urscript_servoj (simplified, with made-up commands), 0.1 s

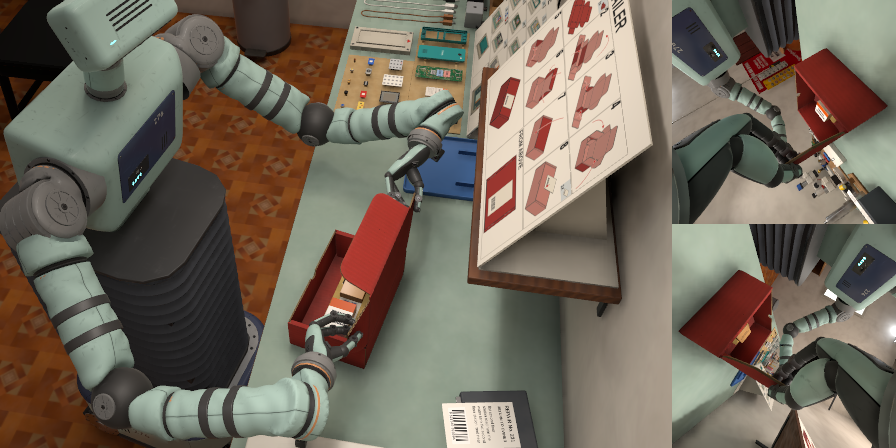R joints 51 43 -10 77 150 -105 -111, 577 -173 964, 54 76 -36, -81 58 0, 1, tips 13 31 104, 18 44 105, 3 47 105. L joints 54 21 8 76 138 -125 -95, 581 112 964, 50 -79 -35, 84 54 1, 5, tips 13 -27 105, 18 -43 106, 3 -46 106. Torso joints 194. Base. Camera 771 -734 1935, -24 60 -76, 93 36 -1
right: servoj([0.8830, 0.7424, -0.1709, 1.3389, 2.6236, -1.8377, -1.9344])
right: rq_move(250)
right: set_thumb([0.013, 0.031, 0.104])
right: set_index([0.018, 0.044, 0.105])
right: set_middle([0.003, 0.047, 0.105])
left: servoj([0.9362, 0.3637, 0.1366, 1.3294, 2.4038, -2.1895, -1.6639])
left: rq_move(238)
left: set_thumb([0.013, -0.027, 0.105])
left: set_index([0.018, -0.043, 0.106])
left: set_middle([0.003, -0.046, 0.106])
set_torso([0.194])
set_base([0.000, 0.000, 0.0000])

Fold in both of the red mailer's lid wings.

right: servoj([0.8328, 0.7508, -0.1474, 1.4395, 2.5356, -1.7372, -1.8951])
right: rq_move(255)
right: set_thumb([0.015, 0.049, 0.096])
right: set_index([0.016, 0.032, 0.100])
right: set_middle([0.004, 0.041, 0.102])
left: servoj([0.8922, 0.3430, 0.1511, 1.4324, 2.3162, -2.1236, -1.6188])
left: rq_move(255)
left: set_thumb([0.014, -0.046, 0.099])
left: set_index([0.017, -0.034, 0.102])
left: set_middle([0.003, -0.043, 0.104])
set_base([0.000, 0.000, -0.0002])
